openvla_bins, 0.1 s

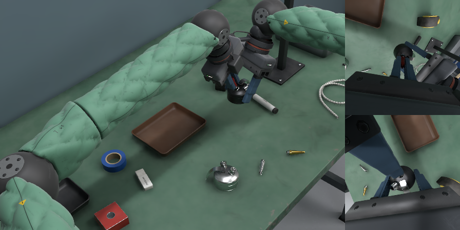R 172 -61 1217, -31 85 42, -56 -52 64, 59. L 152 -84 1173, 35 48 81, 52 -81 26, 10. Camera 863, -6 -75 -66

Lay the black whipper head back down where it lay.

128 128 128 128 128 128 123 128 127 128 115 109 97 0
